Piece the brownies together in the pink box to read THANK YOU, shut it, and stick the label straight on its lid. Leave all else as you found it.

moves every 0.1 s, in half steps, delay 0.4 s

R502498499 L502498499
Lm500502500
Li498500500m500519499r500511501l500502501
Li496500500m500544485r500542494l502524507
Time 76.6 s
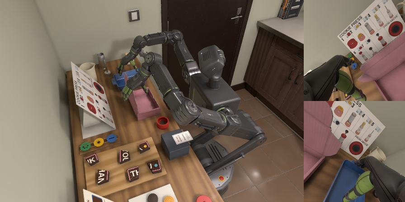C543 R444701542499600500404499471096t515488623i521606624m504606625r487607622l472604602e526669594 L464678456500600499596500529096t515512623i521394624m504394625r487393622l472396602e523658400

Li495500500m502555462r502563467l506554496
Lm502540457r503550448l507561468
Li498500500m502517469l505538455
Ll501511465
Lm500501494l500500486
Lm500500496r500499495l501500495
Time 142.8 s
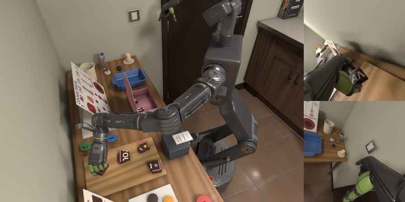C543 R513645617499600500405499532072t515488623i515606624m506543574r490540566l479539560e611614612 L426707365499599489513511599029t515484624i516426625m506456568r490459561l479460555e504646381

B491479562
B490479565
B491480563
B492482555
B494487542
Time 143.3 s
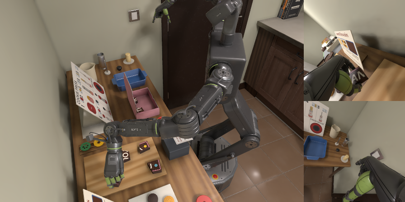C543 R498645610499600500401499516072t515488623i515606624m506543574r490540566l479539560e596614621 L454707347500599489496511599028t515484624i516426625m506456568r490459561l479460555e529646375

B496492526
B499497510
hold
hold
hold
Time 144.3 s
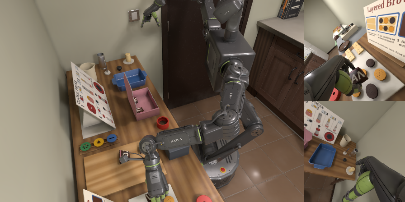C543 R483645599499600500400499497072t515488623i515606624m506543574r490540566l479539560e577614628 L488707333503599489478511597028t515484624i516426625m506456568r490459561l479460555e556646374

L497484535500510500500
L494472575497518499500
L496470608497522499500
L498478625499524498500
L497484633498524501500e497490502
L499490634498524501500e481490507
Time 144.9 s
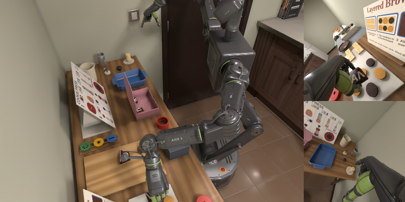C543 R483645599499600500400499497072t515488623i515606624m506543574r490540566l479539560e577614628 L488705338502599489483511598028t515484624i516426625m506456568r490459561l479460555e559645373

L499494634499526498500e472492511
L499498634501526497500e459492517
L497498635499526498500e447486525
L497498635500526500500
L499500634500526500500
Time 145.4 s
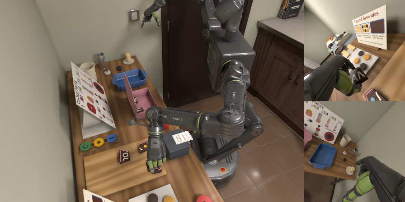C543 R483645599499600500400499497072t515488623i515606624m506543574r490540566l479539560e577614628 L487701373499599486505514599028t515484624i516426625m506456568r490459561l479460555e557643374

L497500635500528500500e424488552
L493502633499528498500e418472565
L492504631498530501500e418462579
L492506631498530501500t501495500i499503500e422466589
L492506631498530501500e429480589
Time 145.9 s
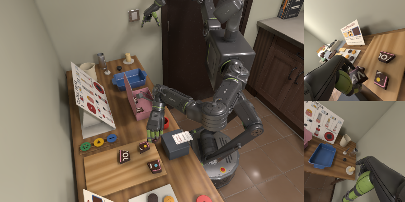C543 R483645599499600500400499497072t515488623i515606624m506543574r490540566l479539560e577614628 L486701410495599485530516594028t515484624i516426625m506456568r490459561l479460555e540640384

L488506629500534500500e438506585
L484508627500534500500
L479512626499536503500
L472516626499540503500e460510593
L461520620499542503500e469508589
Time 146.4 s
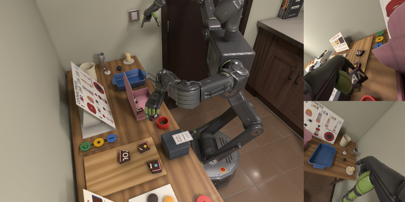C543 R483646599499600500400499497072t515488623i515606624m506543574r490540566l479539560e577614628 L483703447490598485556518581028t516483624i514425625m506456568r490459561l479460555e519635408

L451524608499544503500e478514573
L439528575499542503500e488518544
L435526540500534504500t499497500i501505500e494516520
L457516511500520504500
hold
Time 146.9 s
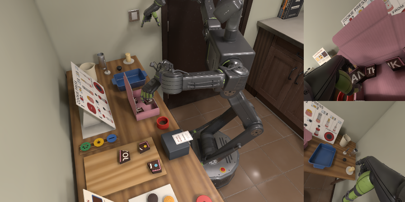C543 R483646599499600500400499497072t515488623i515606624m506543574r490540566l479539560e577614628 L474708482484598488581520555028t516483624i514425625m506456568r490459561l479460555e509638432

hold
hold
L501498497
hold
L497506495
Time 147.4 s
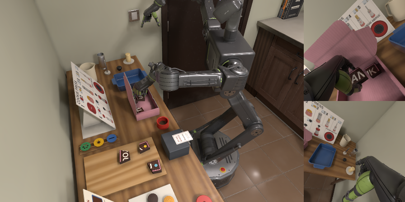C543 R483645599499600500400499497072t515488623i515606624m506543574r490540566l479539560e577614628 L464713491480598491590522537028t515484624i515426626m506456568r490459561l479460555e508640435

L489520490
L489534490
L496540493
L501538497
L502534499
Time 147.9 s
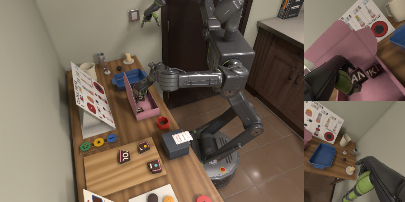C543 R483645599499600500400499497072t515488623i515606624m506543574r490540566l479539560e577614628 L463714490480598491590522537029t515484624i515426626m506456568r490459561l479460555e508642434

Re498500501 L502530499e499532503
L501522497e501530497
L500514496e501524497
L501506497
hold
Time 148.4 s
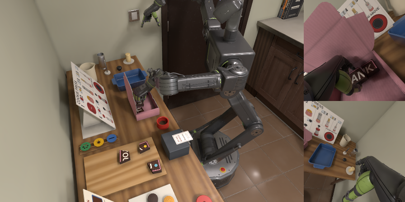C543 R483645599499600500400499497072t515488623i515606624m506543574r490540566l479539560e577614628 L461725490480598491590522537029t515484624i515426626m506456568r490459561l479460555e508650435

hold
hold
hold
hold
L502496496
